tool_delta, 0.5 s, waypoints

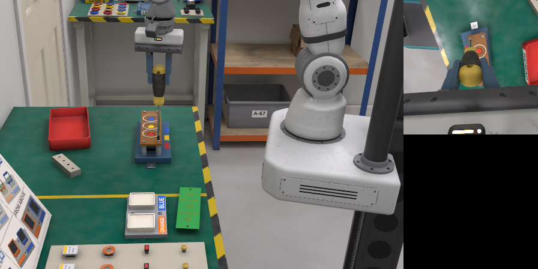R -88 460 1210, -1 100 0, -100 -1 4, 31. Base. Camera 691, 2 45 89, 100 -4 0

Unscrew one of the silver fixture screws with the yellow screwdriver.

R501503502500500367469 B500500500
